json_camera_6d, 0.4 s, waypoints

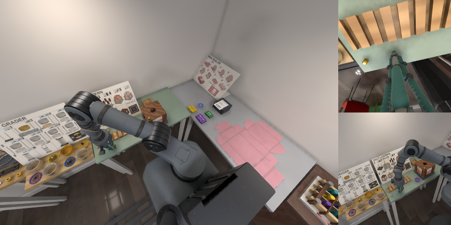R -413 257 829, -1 59 81, 50 -70 51, 14. Base. Camera 839, 0 -59 -81
{"arm": {"position": [-0.413, 0.257, 0.829], "rotation": [-0.867, -0.405, 0.289, 0.498, -0.698, 0.515], "gripper": 0.014}, "base": [0.000, 0.000, 0.000]}

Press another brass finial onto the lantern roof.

{"arm": {"position": [-0.337, 0.123, 0.815], "rotation": [-0.867, -0.405, 0.290, 0.497, -0.698, 0.515], "gripper": 0.008}, "base": [0.000, 0.000, 0.000]}
